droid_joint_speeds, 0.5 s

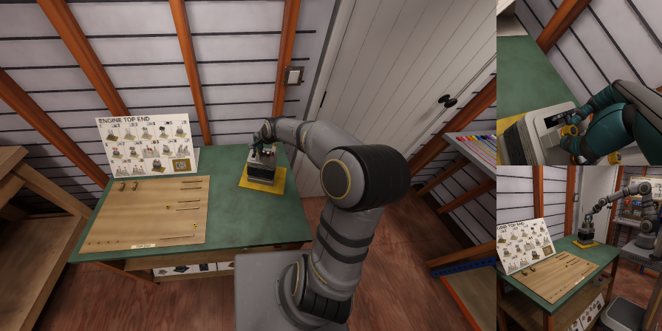R joints 19 17 28 105 -10 23 0, 543 79 227, 0 0 -100, 97 23 0, 8, tips 12 24 104, 14 52 105, 5 37 59. Torso joints 577. Base. Camera 17 154 746, 65 -4 -76, -6 -100 0

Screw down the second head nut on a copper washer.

[0.00, 0.00, 0.00, 0.00, 0.00, 0.00, 0.00, 1.00, 0.004, 0.029, -0.002, 0.002, -0.031, -0.006, 0.000, 0.000, 0.000, 0.000, 0.000, 0.000, 0.000]
